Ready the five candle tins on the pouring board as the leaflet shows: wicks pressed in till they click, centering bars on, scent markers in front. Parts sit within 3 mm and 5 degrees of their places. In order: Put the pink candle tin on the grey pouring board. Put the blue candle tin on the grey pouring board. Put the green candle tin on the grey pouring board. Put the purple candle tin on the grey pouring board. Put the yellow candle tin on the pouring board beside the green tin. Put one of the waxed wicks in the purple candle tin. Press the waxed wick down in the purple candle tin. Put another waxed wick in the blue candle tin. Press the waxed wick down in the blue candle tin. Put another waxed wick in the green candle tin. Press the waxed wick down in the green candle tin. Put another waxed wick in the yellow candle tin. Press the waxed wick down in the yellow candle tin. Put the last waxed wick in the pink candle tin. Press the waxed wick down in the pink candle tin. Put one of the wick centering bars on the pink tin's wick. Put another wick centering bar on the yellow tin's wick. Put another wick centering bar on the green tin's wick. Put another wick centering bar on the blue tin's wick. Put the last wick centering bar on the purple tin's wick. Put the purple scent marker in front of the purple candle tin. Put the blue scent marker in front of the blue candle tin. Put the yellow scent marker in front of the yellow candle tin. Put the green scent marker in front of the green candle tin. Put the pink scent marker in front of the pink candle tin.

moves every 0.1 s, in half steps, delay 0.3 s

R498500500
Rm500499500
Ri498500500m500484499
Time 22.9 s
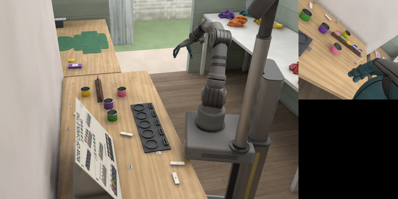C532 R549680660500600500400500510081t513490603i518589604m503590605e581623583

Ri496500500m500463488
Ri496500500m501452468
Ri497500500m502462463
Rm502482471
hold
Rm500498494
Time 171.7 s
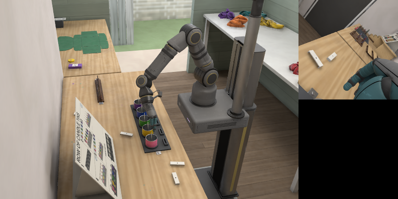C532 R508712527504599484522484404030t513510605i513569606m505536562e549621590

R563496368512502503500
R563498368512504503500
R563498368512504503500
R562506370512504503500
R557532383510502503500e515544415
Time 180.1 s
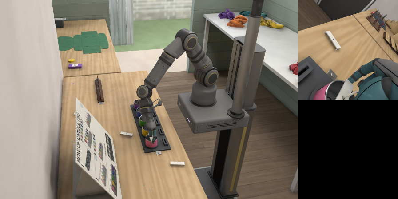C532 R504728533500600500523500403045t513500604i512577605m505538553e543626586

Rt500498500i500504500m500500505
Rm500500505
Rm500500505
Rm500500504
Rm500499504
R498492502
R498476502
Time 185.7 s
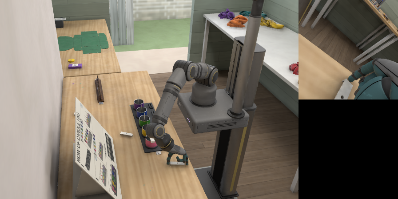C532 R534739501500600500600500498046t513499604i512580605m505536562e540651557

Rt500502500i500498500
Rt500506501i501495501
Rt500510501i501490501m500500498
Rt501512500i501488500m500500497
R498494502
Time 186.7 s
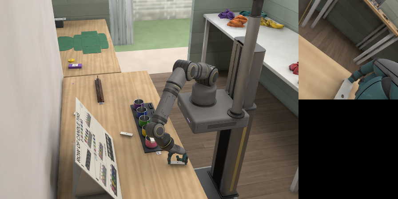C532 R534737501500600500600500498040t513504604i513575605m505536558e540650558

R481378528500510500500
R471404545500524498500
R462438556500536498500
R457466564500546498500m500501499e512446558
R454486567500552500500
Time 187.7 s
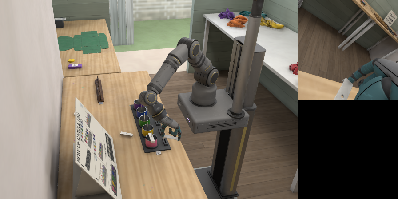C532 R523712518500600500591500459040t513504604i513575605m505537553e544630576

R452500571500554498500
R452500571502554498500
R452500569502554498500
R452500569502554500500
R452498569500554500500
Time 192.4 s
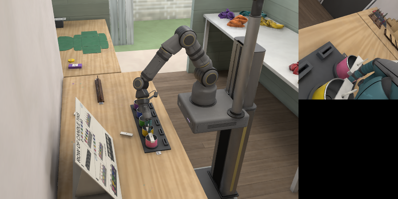C532 R499728553499600501523501403049t513498604i513581605m506536556e542624592

hold
R500494500
R500480500
R498458500
R498434500
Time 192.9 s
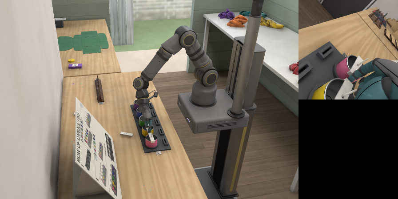C532 R499728553499600501523501403049t513498604i512582605m505536562e542624592

R498422500
R500422502
R500436502
hold
R500480502
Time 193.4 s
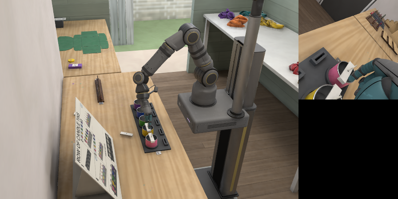C532 R499716553499600501523501403049t513498604i512582605m505536562e548621594

hold
hold
hold
hold
B502493500
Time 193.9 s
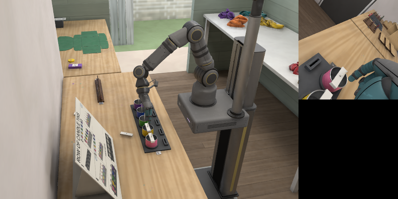C532 R499712553499600501523501403049t513498604i512582605m505536562e551619596

B504480500
B508465501
B511452501
B513443501
B514438501
B514438501
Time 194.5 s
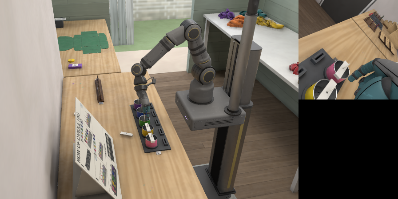C532 R494712564499600501523501403049t513498604i512582605m505536562e546619607

B513441501
B512447501
B510458501
B507471500
B503486500
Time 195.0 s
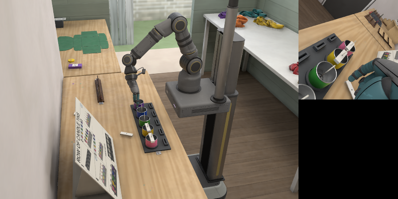C532 R480712593500600501523501403049t513498604i512582605m505536562e532619634

hold
hold
hold
hold
R496500479500508500500t500503500i500496500
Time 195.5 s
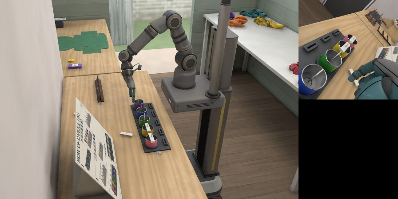C532 R478712598499600501523501403049t513498604i512582605m505536562e529619641

R495500455500516500500t500509500i500491500
R492498421500528500500t500513500i500487500
R487498396498538500500t500512500i500487500
R487498376498544500500t500501500i500498500
R487498364498548500500t500508500i501491500m500500499
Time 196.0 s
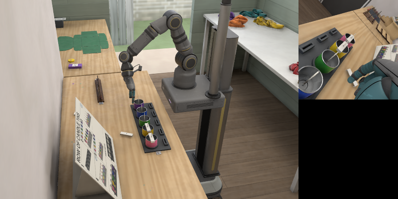C532 R477712591500600501515501401034t513507604i513571605m505536562e529620640

R485498358498548500500t500499500i500498500m500501500
R485504356498546500500t500503500i500495500
R486528370498540502500i500499500m500500501
R488560388498530502500t500513498i501487498m500500499
R492592425498520502500t500501500i500499500m500500501
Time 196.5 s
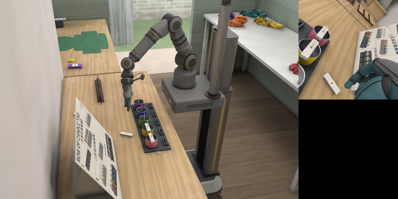C532 R474712568501600501488501401027t513511605i513564605m505537562e527622632

R497612457t500506499i500495499m499500500
R498608482t500497501i499506501m500500501
R498592496e453542485
R500560500
R500534502t500499500i500502500
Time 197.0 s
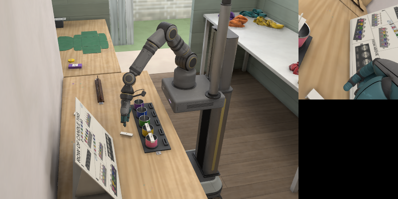C532 R473728553500600500475501403018t513517604i513559605m505537562e519631622

hold
hold
hold
hold
hold
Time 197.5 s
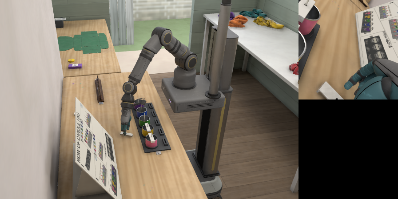C532 R473736553500600500474500403022t513515604i513563605m506537563e515635621

hold
hold
R498498504
hold
hold
R500498502
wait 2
R500502500t500503500i500498500
R500508498t501511498i501490498m500500498
R500514498t500503500i500498500m499500500
R498516500t501511498i501490498m500500498
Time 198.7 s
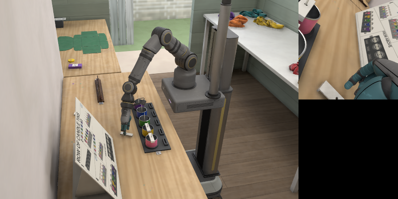C532 R473736553500600500474500403021t513516604i513563605m506537563e515635621

R498514500t499496501i499504501m500500501
R498510502
R500506500
Rt500497500
hold
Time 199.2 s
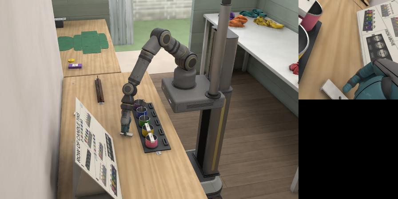C532 R473738553500600500475500403016t513520604i513560605m505537562e514636621

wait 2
Rt500503500i500497500
Rt500505500i500495500
hold
Rt500504500i500495500
Rt500504500i500495500
Ri500495500
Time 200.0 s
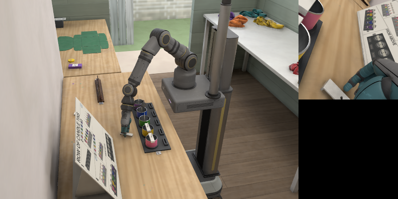C532 R473739553500600500474500403013t513522604i512558605m505537562e513637621

Rt500503500i501495500
Rt500504500
Rt500503499i501496499
Rt501507498i501493498m500500498
Rt501510497i501489496m500500497
hold
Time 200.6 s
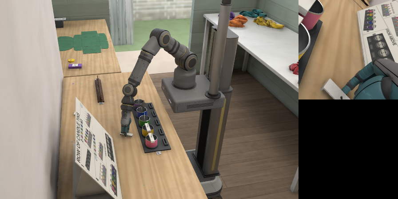C532 R473739553500600500474500403007t513525605i513553606m505537562e513637621

R500496502t501511497i502489496m500500497
R500476502i502490497m500500497
R500450502
R500416502m500500497
R502386504500502500500i501493498
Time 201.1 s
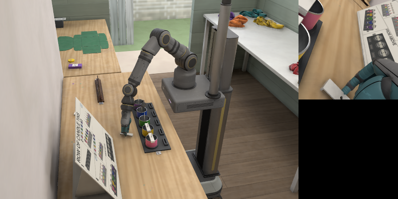C532 R473738553500600500474500403006t513525604i513551605m505537559e514636621

R512374517500506500500m500500497
R527378533500514500500
R545408553500526500500t502510497m500500498
R559442569500540498500
R568472580500548498500
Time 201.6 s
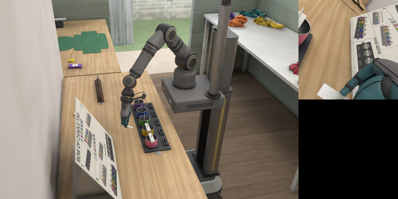C532 R473721554500600500473500404002t512528604i514547604m506537555e525627624

R570490582500552498500i500493498m500501499
R561498571500546500500
R550500558502538500500
R539500546502530500500
R534500540502526500500
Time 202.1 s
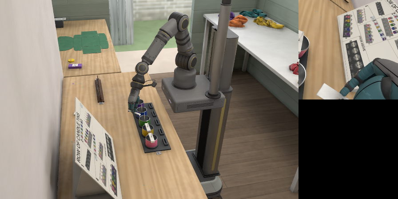C532 R486712568500600500447500415002t512528604i514547605m506538553e541617636

R530502535500524498500
R527502531498524498500
R523502527498526498500
R522500522500526500500
R518498518500530502500
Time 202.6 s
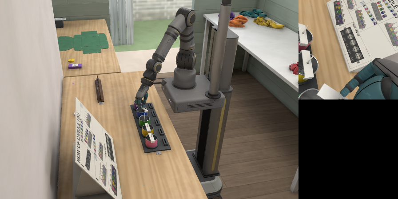C532 R493712575500600500432500426002t512528604i514547605m506538553e547615643

R513498511500538502500
R508498501500546502500
R501500490500552500500
R496502481500554500500
R490504479500556500500
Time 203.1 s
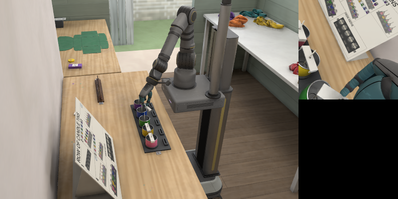C532 R497712578500600500419500442002t512528604i514547605m506538553e548615646

R490512479500552500500e507510436
R490528479500540500500
R492536483500524502500
R491530489500512502500t503510497i501492497
R494518495
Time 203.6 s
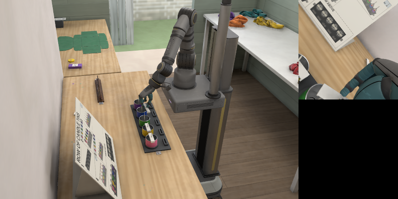C532 R496713575501600500405501470002t512528604i514547605m506538553e549616637

hold
hold
hold
R494500501496504485500
R492500503491510471500
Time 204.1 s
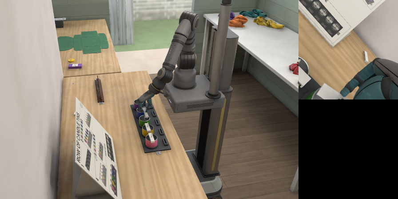C532 R495718573500600500403500477002t513528604i514547605m506538553e550617631

R487500505486514458500
R485500504485516454500
R484498502483516452500
R486498502485514452500
R490498501488510464500
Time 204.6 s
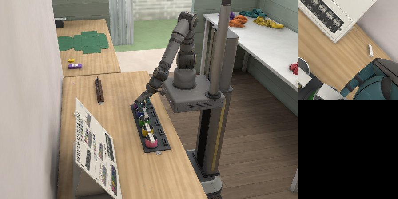C532 R494718573519598494403518484002t513528604i514547605m506538553e547617632

hold
R498498500495502489500
hold
hold
R498500502
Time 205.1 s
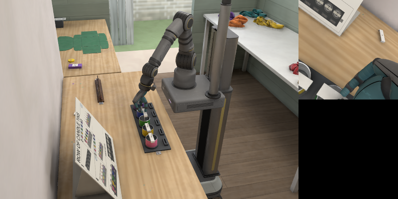C532 R493718573536592486407534487002t513528604i514547605m506538553e542618632

hold
hold
R498500502498500500500
R496502502494498497500
R496506502
R496512502
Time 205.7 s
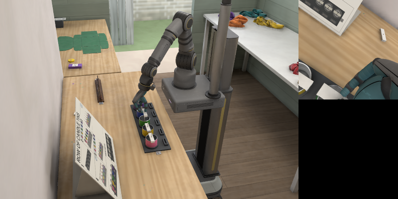C532 R493718573537592486407535487002t513528604i514547605m506538553e542618632

R498520502
R498528502
R500534502
R500538502
R500536502
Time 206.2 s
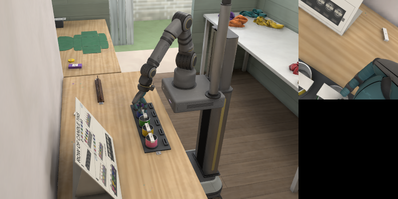C532 R493720573538591484408536486002t513528604i514547605m506538553e541619631

R498530502
hold
R498510502
hold
hold
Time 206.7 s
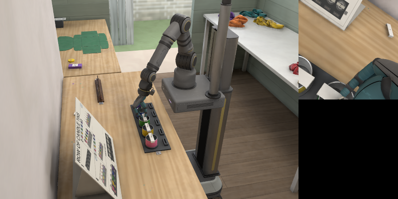C532 R493727573538591484408536486002t513528604i514547605m506538553e539620627

hold
Rt501505499i500497499
Rt500501500i500501500
Rt500499500
Rt500499500i500502500
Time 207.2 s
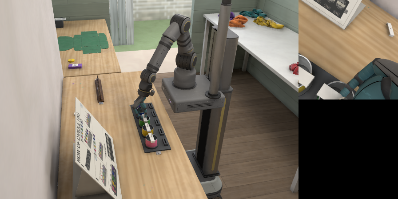C532 R493727573538591484408536486003t513527604i514546604m506538553e538620627

Rt501498500i500502500
Rt500497500i499503500
Rt500493500i499508501m500499503
Rt500493500i499508501m500498504
Rt500496500i499510501m500499507
Rt500499500i499508500m500500504
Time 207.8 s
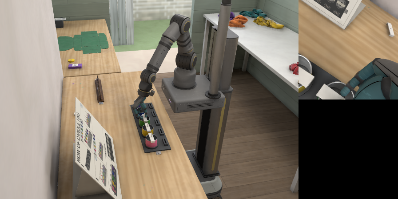C532 R493727573538591484408536486008t512523605i513549604m506538553e538620627

Rt500501500i499508500m500500503
Rm500500502
Ri500507501
Ri500507501m500500502
hold
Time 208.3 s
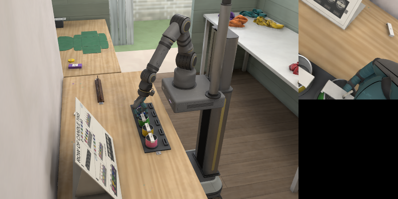C532 R493727573538591484408536486012t513522604i513556604m506536560e538620627

Rt500497500i499507501m500500502
Rt500497501
R500500500t500496501
R500496500i499507501
R500488502t500495501
R500478502
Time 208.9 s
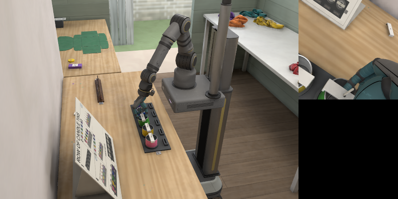C532 R493727573538591484408536486012t513523604i513558605m506536562e538620627

R500468502
R500468502i500502500
Rt500501500i500496500
Ri501495499
R498494500t500502499i500495499
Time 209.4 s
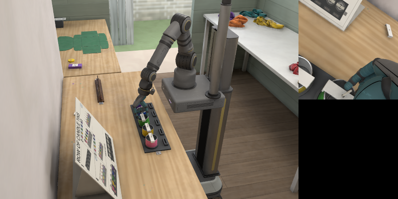C532 R493723573538591484408536486019t513518605i512564606m506536563e540619629

hold
Ri500499500
hold
R496488502t500493500i500507500
R490466501t500487500i500512500
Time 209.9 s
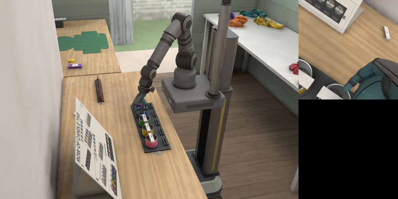C532 R493721573538591484408536486015t513520604i513559605m506536563e540619630

R468450501500496502500t500483500i500517500
R434444499501488508500t500481500i500518500
R398452497504480515500t500482500i500517500
R370470494506474519500
R354484492506470523500
R348494494505468525500
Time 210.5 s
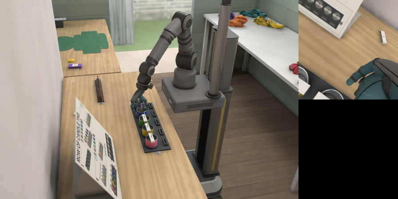C532 R488715573537592485408534483043t513502605i513578605m506536563e540618632

R344498495505468527500
R344498495503466526500
R344500495501466526500
R344500495499466526500
R344500495499468526500
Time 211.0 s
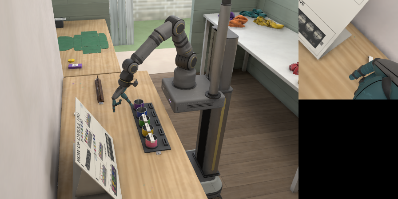C532 R461712572525597495409522466057t513492604i513586605m506536563e527625625

R344500495499468528500
R350512496497470526500
R362538497497474524500
R390570498498480518500
R428604500
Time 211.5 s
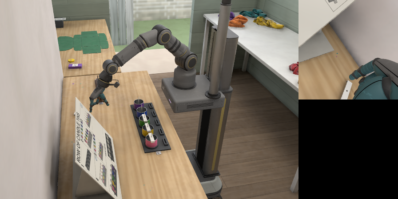C532 R428712571508600501417507445057t513492604i513586605m506536563e509639624

R462616500
R486610500
R496584502
R500552500
hold
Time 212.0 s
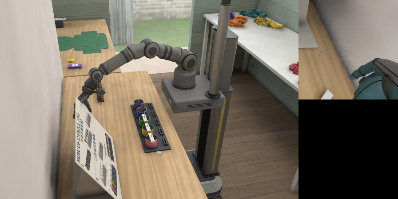C532 R414727571501600501421501438057t513492604i513586605m506536563e498657624

hold
hold
hold
hold
R500504502t500502501i500498501
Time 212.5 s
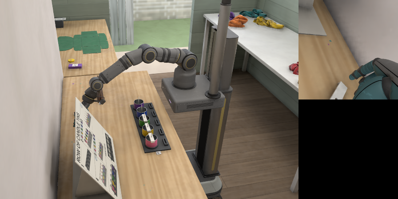C532 R413736570500600500421500438057t513492604i513586605m506536563e496660623

R500508502
R500514502
R500516500
R500516500
R500514500
hold
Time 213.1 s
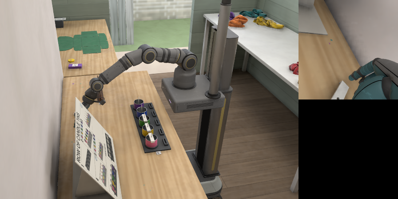C532 R413737570500600500421500438054t513494605i513584605m506536563e496661623

hold
hold
hold
Rt500504500i500496500
hold
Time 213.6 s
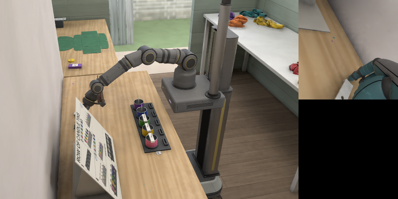C532 R413739570500600500421500438054t513494605i513584605m506536563e496662623

hold
Rt500502499i500497499
Rt500503500i500496500
Rt500504500i500495500
Rt500505500i500494500
hold
Rt500501500i500498500
Rt500506501i500495501m500500498
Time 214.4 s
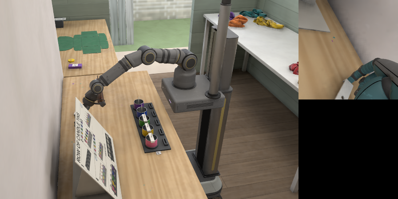C532 R413739570500600500421500438042t513501604i513575605m506536563e496662623

Rt500510501i501490501m500500497
Rt500511500
Ri500489500m500500497
Rt500510500i500490500m500500497
R500500502
Rm500500497
hold
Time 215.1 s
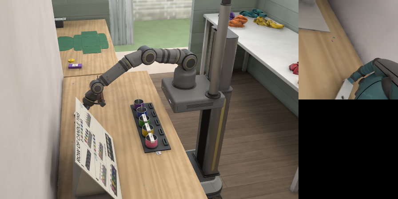C532 R413739570500600500421500438041t513502605i512574606m506536558e496662623

hold
R500478502m500500498
R500452502
R500416502
R504390502500498500500t501510501m500501498
R515374506500496500500
R533374512500492500500
